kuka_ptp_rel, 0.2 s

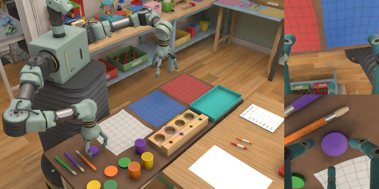R joints 88 67 -101 126 -127 96 110, 377 -319 35, 0 0 -100, -19 98 0, 76, tips 0 -46 147, 40 24 148, -40 23 147. L joints 105 41 -94 94 -117 116 -76, 519 232 203, 0 0 -100, 0 -100 0, 142, tips 0 82 147, 71 -41 147, -71 -41 147. Torso joints 262. Base. Camera 962 -1068 1009, -33 74 -59, 92 40 -1

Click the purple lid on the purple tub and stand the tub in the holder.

R: PTP_REL {A1 -0.14, A2 0.51, A3 0.09, A4 1.48, A5 -0.43, A6 0.28, A7 0.86}
